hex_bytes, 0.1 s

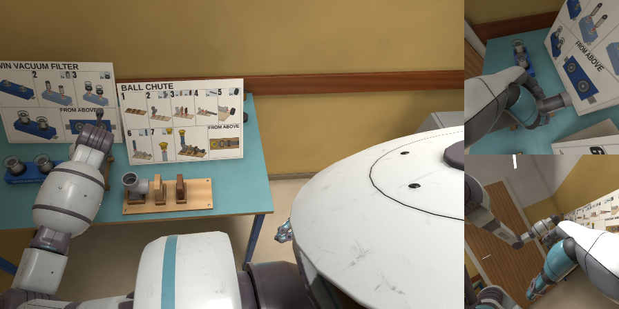R 216 798 256, -72 32 -61, -69 -38 62, 119, tips 21 -14 152, 30 130 154, 6 130 154. L -413 932 643, 19 89 42, 97 -25 8, 33, tips 21 -28 153, 30 -81 154, 6 -81 155. Base. Camera 1803, 4 81 58, 100 -5 0

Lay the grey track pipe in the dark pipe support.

80080080080080080000080080080080080080080080080080B89470E8087EB8AED93800800800800800800800800800800800800
